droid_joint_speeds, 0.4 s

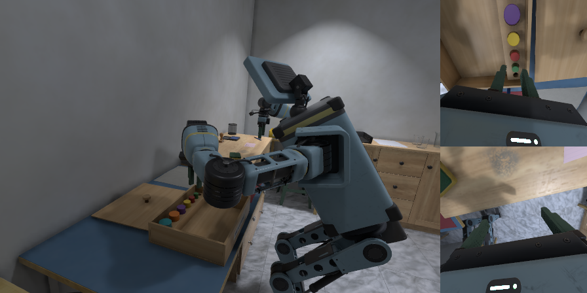R joints -52 89 110 123 104 -110 35, 357 -446 190, 0 0 -100, 0 -100 0, 110. L joints 114 56 -69 114 90 -103 130, 480 275 111, 1 -1 -100, 95 -30 1, 31. Torso joints 300. Base. Camera 141 978 462, 32 -91 -25, -94 -34 5

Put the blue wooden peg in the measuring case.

[0.00, 0.00, 0.00, 0.00, 0.00, 0.00, 0.00, 0.00, -0.02, -0.09, 0.01, 0.04, 0.00, -0.02, -0.59, 0.72, 0.000, 0.000, 0.000, 0.000]
